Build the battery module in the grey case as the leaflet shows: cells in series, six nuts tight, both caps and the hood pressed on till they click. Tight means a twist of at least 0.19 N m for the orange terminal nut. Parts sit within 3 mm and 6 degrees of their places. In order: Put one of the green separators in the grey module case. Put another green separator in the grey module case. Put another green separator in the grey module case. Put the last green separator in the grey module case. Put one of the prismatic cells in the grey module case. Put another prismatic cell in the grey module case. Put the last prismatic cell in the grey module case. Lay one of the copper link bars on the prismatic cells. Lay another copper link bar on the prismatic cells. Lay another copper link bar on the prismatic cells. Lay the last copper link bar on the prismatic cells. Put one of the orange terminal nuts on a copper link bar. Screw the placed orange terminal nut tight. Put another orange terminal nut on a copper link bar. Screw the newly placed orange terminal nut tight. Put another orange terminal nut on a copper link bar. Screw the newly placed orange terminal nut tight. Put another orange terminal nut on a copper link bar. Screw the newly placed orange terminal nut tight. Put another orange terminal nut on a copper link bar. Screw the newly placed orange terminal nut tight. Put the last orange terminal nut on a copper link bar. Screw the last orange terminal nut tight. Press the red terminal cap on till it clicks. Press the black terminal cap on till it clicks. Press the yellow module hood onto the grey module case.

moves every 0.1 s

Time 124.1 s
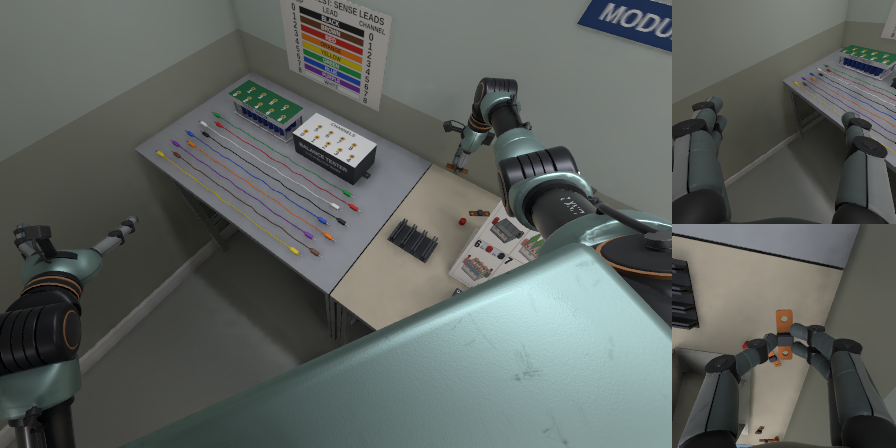C559 R590665397500600500542500591013t500485645i512514647m488515646e578591320 L388612313460537584591525532126t500575645i512426647m488426647e425624193

hold
hold
B499499499
B493495493
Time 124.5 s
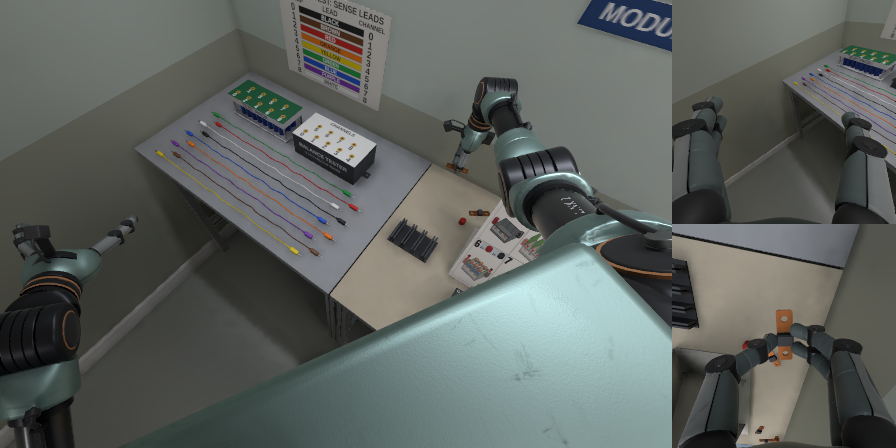C559 R591665397500600500542500591013t500485645i512514647m488515646e578591320 L389612313460537584591525532126t500575645i512426647m488426647e425624193

B482488480
B468480467
B457474455
B451470450
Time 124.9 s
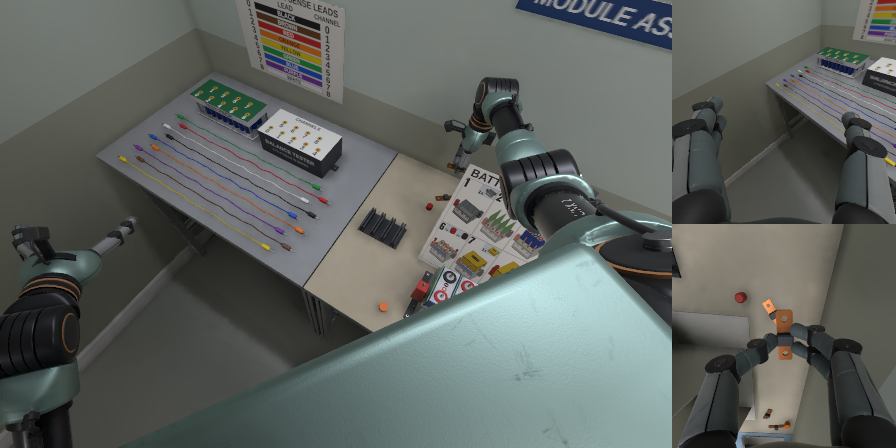C559 R592665396501600499542500591013t500485645i512514647m488515646e576591321 L389612312461537584591525532126t500575645i512426647m488426647e424624191

B449469448
R498498499 B452471451
B459476457
B471482468
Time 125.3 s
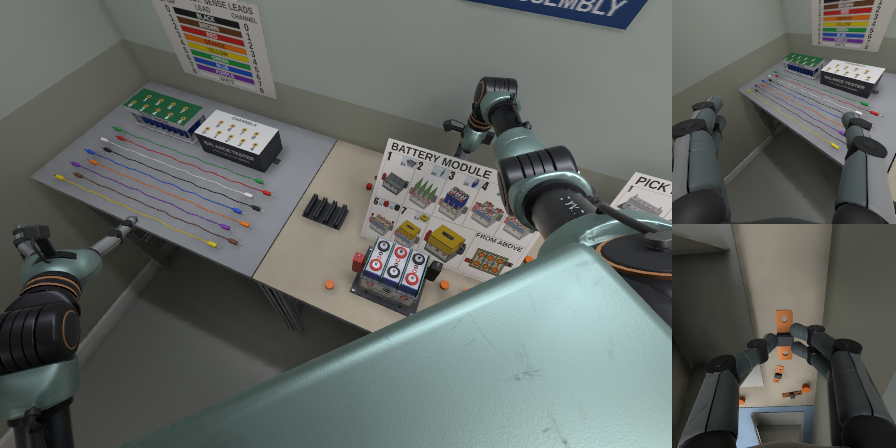C559 R589665398499600500542500591013t500485645i512514647m488515646e572591323 L387611314460537584591526532126t500575645i512426647m488426647e420624194

B484491483
hold
hold
hold
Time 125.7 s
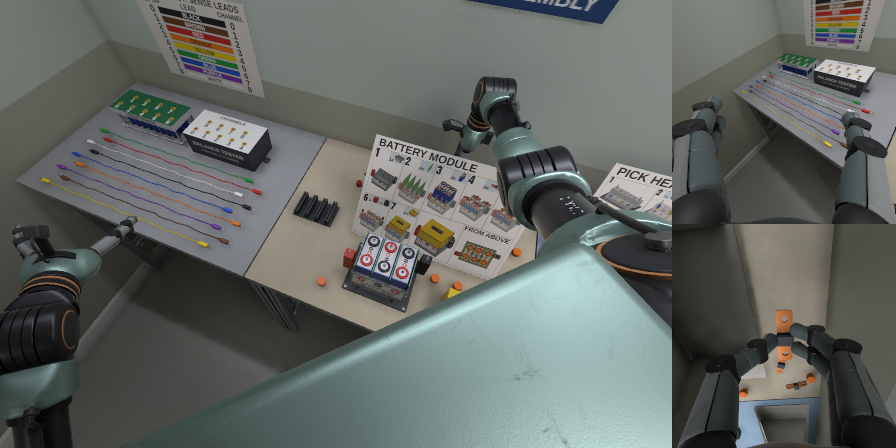C559 R590665397500600500542500591013t500485645i512514647m488515646e578591320 L388612313460537584591525532126t500575645i512426647m488426647e424624193

hold
hold
hold
hold
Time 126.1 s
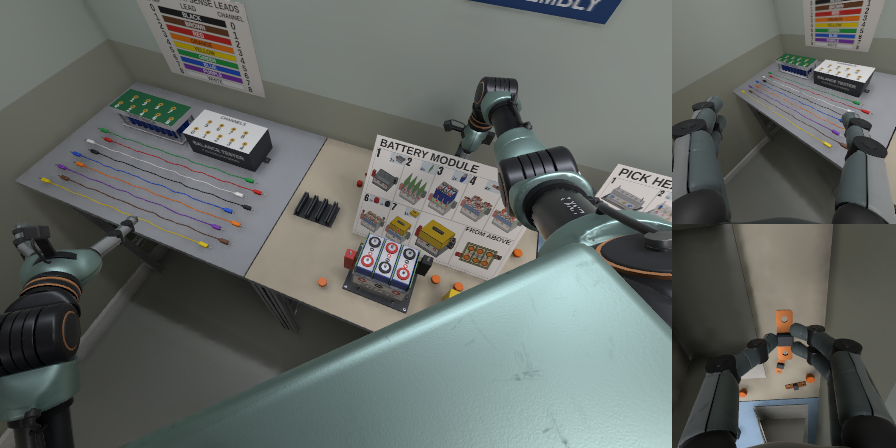C559 R590665397500600500542500591013t500485645i512514647m488515646e577591320 L388611313460537584591525532126t500575645i512426647m488426647e424624193

hold
hold
hold
R500488498
